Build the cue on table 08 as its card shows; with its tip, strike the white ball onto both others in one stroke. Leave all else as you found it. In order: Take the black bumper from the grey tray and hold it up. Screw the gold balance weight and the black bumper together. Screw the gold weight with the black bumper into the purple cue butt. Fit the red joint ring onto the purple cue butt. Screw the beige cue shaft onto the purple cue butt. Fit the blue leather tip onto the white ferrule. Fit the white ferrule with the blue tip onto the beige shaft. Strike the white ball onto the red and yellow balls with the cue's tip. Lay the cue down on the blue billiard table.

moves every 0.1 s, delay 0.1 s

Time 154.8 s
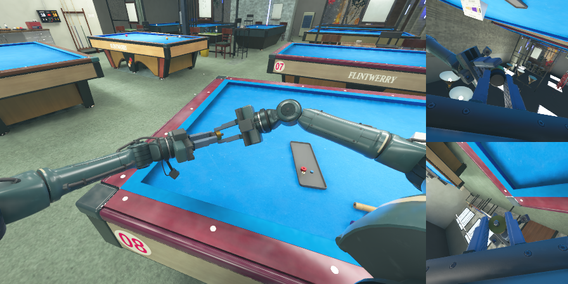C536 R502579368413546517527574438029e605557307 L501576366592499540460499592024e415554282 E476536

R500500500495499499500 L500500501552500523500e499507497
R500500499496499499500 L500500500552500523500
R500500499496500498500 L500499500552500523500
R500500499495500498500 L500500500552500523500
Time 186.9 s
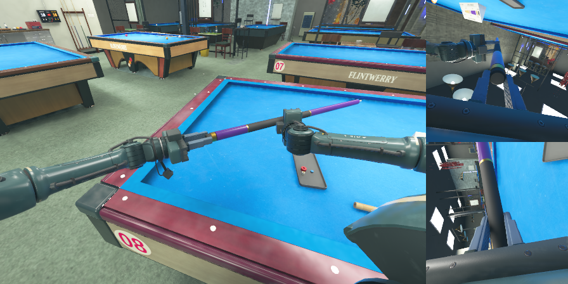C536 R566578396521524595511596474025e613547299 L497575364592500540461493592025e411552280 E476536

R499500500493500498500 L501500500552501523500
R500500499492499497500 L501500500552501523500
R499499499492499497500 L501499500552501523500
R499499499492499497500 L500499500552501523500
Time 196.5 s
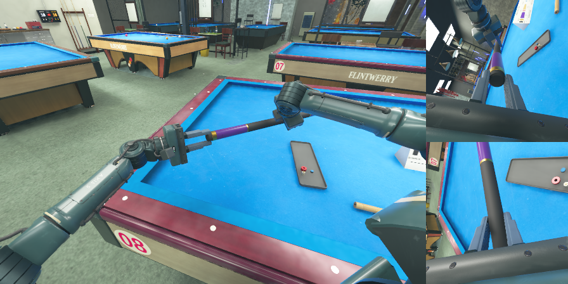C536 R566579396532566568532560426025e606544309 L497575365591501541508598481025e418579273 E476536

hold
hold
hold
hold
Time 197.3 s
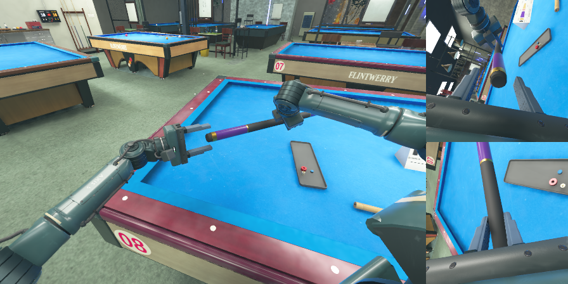C536 R566580396533568566533557425025e605544309 L497575364591500541507599484061e418580273 E476536

L466503484496499501500e468499483
R499499499499500500500 L461507482493497501500e463497479
R496503496498502500500 L462512482488495501500
R493508492496504500500 L465516483485494501500
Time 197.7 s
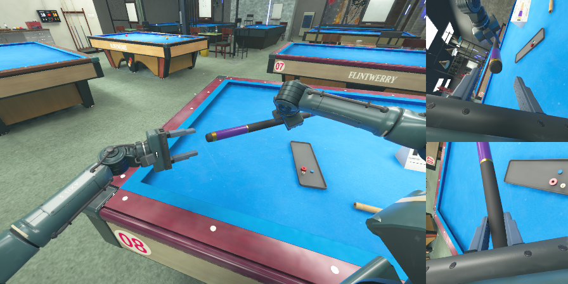C536 R566580396533568565533557424025e605544309 L484577359590503542506598479061e406580266 E476536

R487517486493507500500 L467516484484494501500
R481525481491510500500 L467517483483493501500
R477530478489512500500 L467518483483493501500
R475531476488513500500 L467518483483493501500
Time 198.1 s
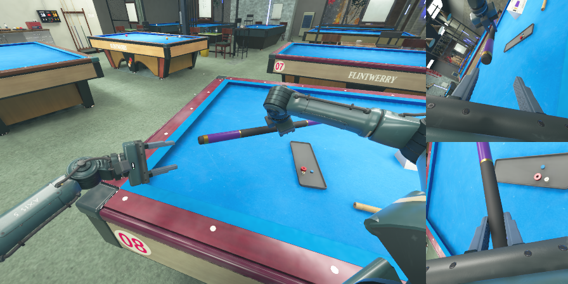C536 R561587390540573555524549416025e600547314 L470584352586516549508590458061e392576256 E476536

R475532475488513500500 L467517483483493502500
R475532475488513500500 L467517483483493502500
R475532475488513500500 L467517483483493501500e481479484
R474531475488513500500 L467518482483494501500
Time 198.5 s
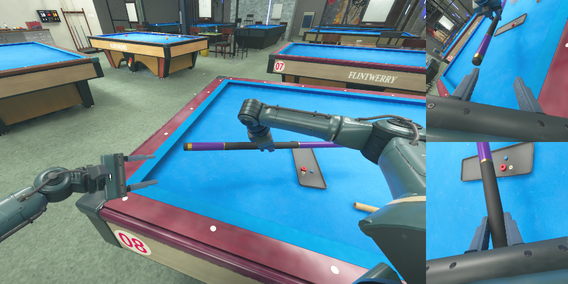C536 R551601380550581532506533406025e587552322 L456591345580530552511577438061e382569248 E476536

R474531475488512500500e470515510 L467517482483494501500
R474531475488512500500e470506510 L467517482483493502500
R474531475489513500500e468500511 L467517482483493502500
R474529476489513500500e469498509 L467517482483493502500
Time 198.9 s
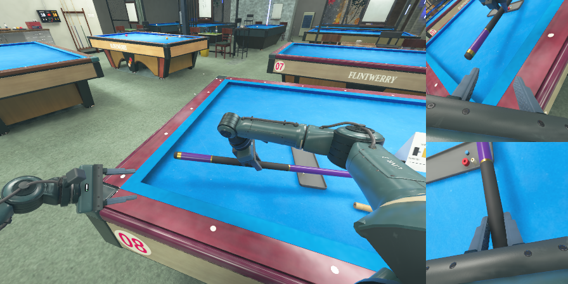C536 R540615369555583506486516402025e574558327 L442599337574545550517560421061e375562240 E476536

R478527480491510501500e474502506 L467518481483493501500
R483524484493508501500e478507503 L467517481483493501500
R489521490495505501500 L467517481483493502500
R494518495 L467517481483493502500
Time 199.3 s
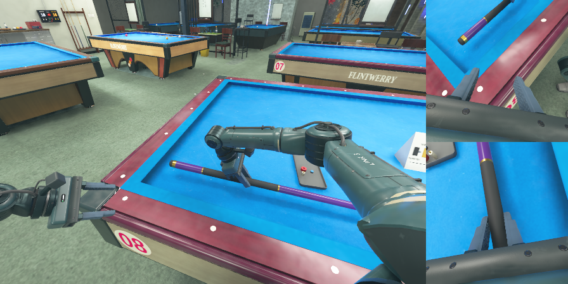C536 R531627360555582485470503405025e562559330 L428606329569558544525539411061e372556235 E476536

R497516498499501501500 L467517481483493501500
R499514499 L468516481483494501500
R500509500 L469516481483494502500
R500507500501500500535 L472514483485494502500
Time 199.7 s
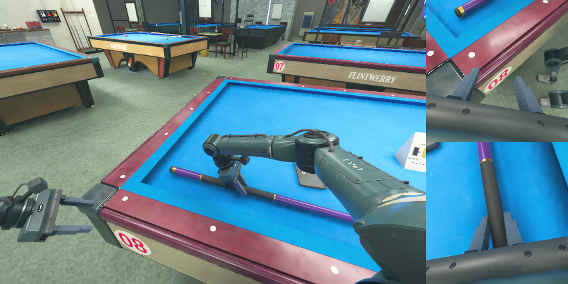C536 R529635359554582481467499406025e558564329 L414614322563569535533516407061e370554231 E476536

L479511487489495501500
L486507492493497501500
L494503497
L498501500499500500500
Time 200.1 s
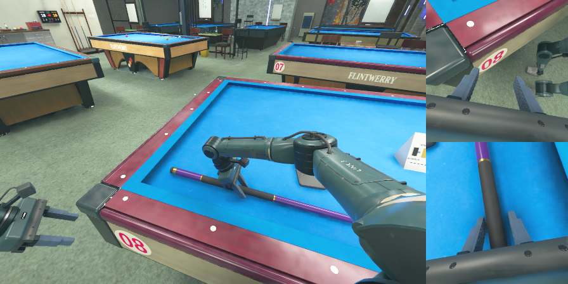C536 R529636359554582481467500406044e558564330 L405618316560576527540501408061e370553231 E476536

hold
hold
hold
hold
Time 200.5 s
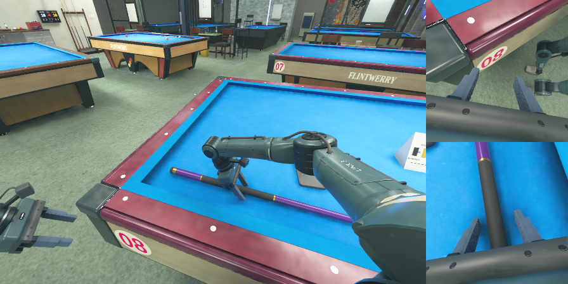C536 R529636359554582481467500406059e558564330 L404619316560576526540500408061e370553231 E476536

hold
L501500501
hold
L501500501
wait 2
R501495502
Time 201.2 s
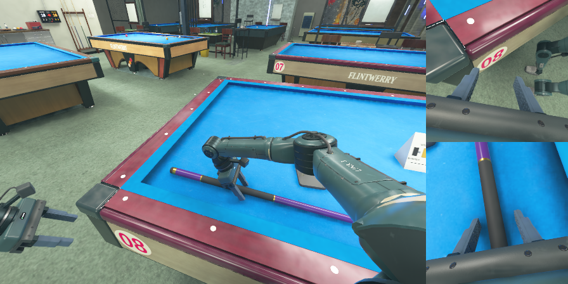C536 R529636359554582481467500406059e558564330 L404619316560576526540500408061e370553231 E476536

R499487503
R496474503500499500500e501484505
R497467503500497500500e503478506
R503470505500494499500e508481503
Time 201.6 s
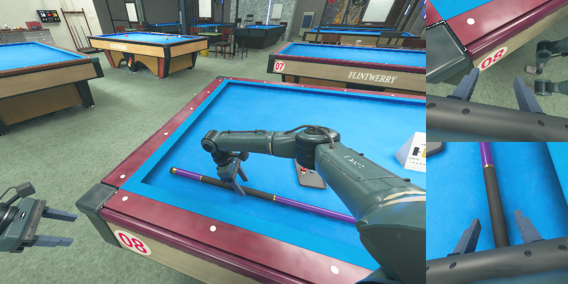C536 R528628360554582482468501405060e559561330 L404618316560576526540500408061e370552231 E476536

R511479505500490499500
R520489506500486498500
R526495507501483498500
R529500508501481498500
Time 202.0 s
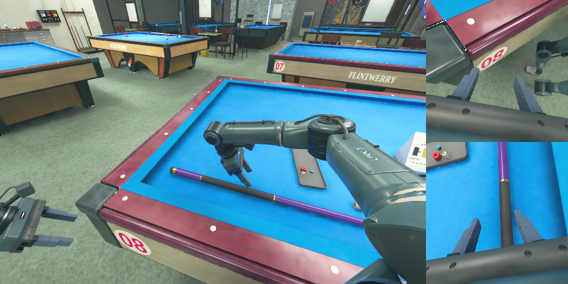C536 R534620362558581492484501401060e564555331 L404618316560576526540500408061e370552231 E476536

R530501508501481498500
R530501508501481498500
R529500508501481498500
R529501507500481498500
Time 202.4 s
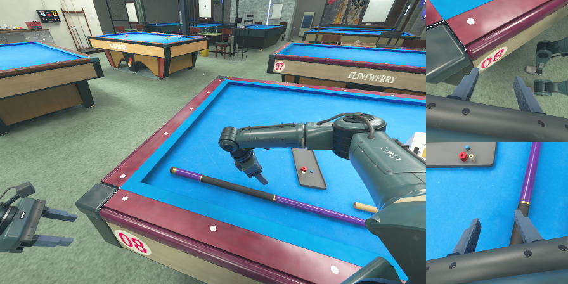C536 R546621366560579510512503401060e576552328 L404618316560576526540500408061e370553231 E476536

R529501507500481498500
R529501508501480499500
R528500508501480499500
R528500508501481498500e529492482
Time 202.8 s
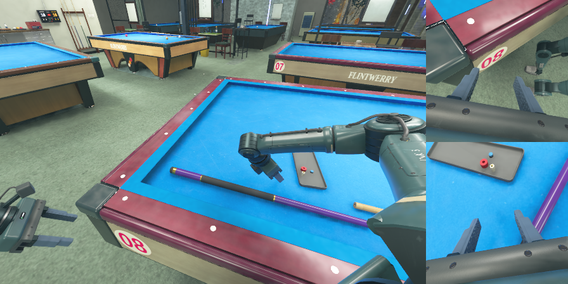C536 R559621369556578527540503409060e588549322 L404618316560576526540500408061e370553231 E476536

R528501507501481498500e529491480
R528501507501481498500
R527501507501481499500
R527501507501481499500
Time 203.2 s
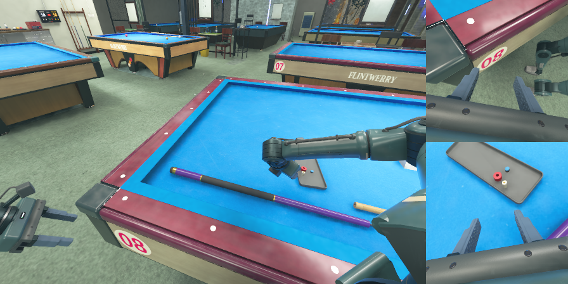C536 R570621372548576543565502424060e601546314 L404618316560576526540500408061e370552231 E476536

R528501507501481498500
R528501507501481498500
R527501506501481498500
R525500506501481499500
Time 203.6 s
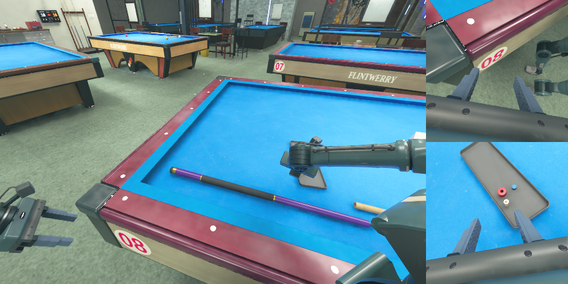C536 R582621375536575556583501445060e612545302 L404618316560576526540500408061e370552231 E476536

R523500506501483499500
R518500504501487499500
R512500502501492499500
R506500501500496499500
